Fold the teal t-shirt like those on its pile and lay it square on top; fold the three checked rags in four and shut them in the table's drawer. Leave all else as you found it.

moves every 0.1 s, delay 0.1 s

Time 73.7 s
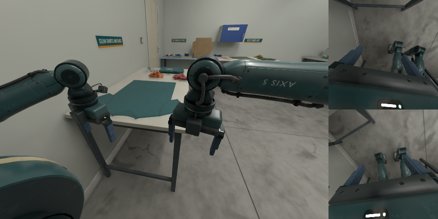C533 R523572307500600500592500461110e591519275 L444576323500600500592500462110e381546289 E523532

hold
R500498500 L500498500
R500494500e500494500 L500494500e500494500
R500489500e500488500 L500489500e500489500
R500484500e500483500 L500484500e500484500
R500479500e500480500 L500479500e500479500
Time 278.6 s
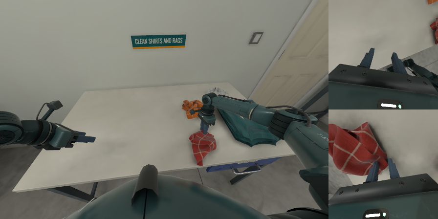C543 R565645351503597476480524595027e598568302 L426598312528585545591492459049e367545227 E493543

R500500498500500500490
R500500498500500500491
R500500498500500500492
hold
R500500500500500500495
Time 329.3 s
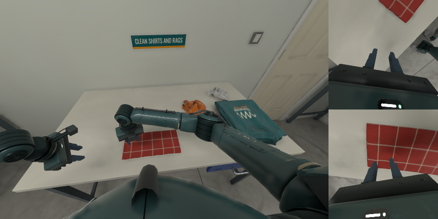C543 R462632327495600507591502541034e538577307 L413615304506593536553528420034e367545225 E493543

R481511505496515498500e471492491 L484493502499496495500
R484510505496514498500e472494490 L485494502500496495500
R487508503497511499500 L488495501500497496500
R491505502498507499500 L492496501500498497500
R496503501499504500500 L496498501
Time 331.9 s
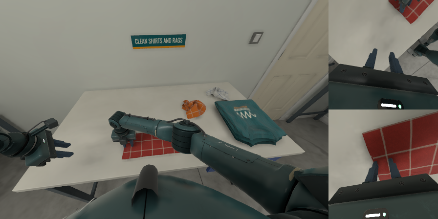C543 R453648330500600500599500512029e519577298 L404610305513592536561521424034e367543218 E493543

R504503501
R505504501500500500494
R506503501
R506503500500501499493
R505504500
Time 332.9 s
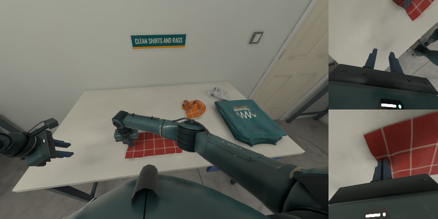C543 R456648330499600500599501512003e523579300 L404610305513592536561521424034e367543218 E493543

R502503500
hold
hold
R503499500
R504494500
R505488501499501500500
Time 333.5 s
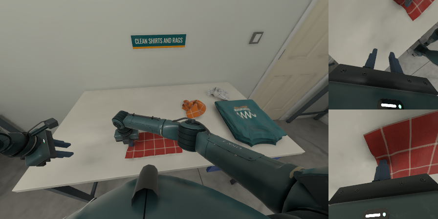C543 R457647330500600500599500512000e524579300 L404610305513592536561521424034e367543218 E493543

R506483500
R508481501
R509480501500500502500
R511481502499500504500
R514482502499500504500
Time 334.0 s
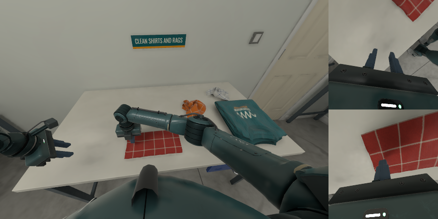C543 R461638331498600500599502511000e531577304 L404610305513592536561521424034e367543218 E493543

R515483502499500505500
R516484502499500505500
R517486502499500505500
R518488502499500505500e528499505
R518490502499500506500
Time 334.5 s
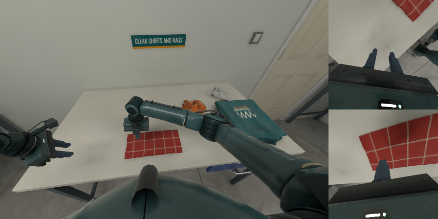C543 R468630332490599499599510511000e545578308 L404610305513592536561521424034e367543218 E493543

R518491503499500507500
R519493502499500507500
R519494502499500507500
R519495503499500507500
R519496502499500506500
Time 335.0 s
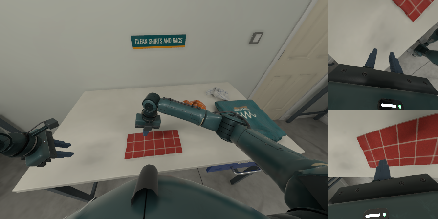C543 R479626333476597497596524511000e561580309 L404611305513592536561521424034e367543218 E493543

R515498502499500505500
R511499502499500503500
R506500501
R502500500500500501500
hold
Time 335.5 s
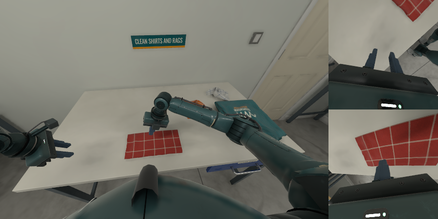C543 R485625334470595496595530511000e570582307 L404611305513592536561521424034e367543218 E493543

R500500500500500500500
E497501
E480507
E451517
E421527
E404533
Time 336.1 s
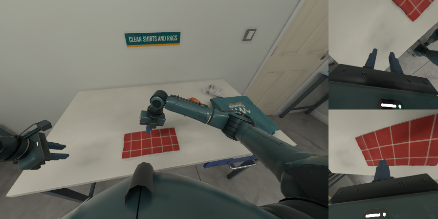C545 R478624332470595494594531517000e565581311 L399610298510592537566521428034e368542209 E489544

E408531
E433522
hold
hold
hold
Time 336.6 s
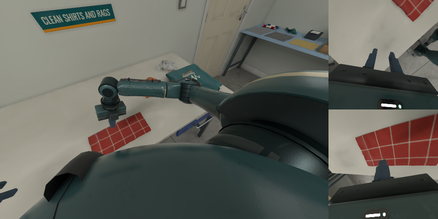C553 R439621315475595482579531553000e526578331 L380607252495592538590521461034e388539159 E465552

hold
hold
hold
R510501504502498499510
R521503509504496498508
R532505514507494497500
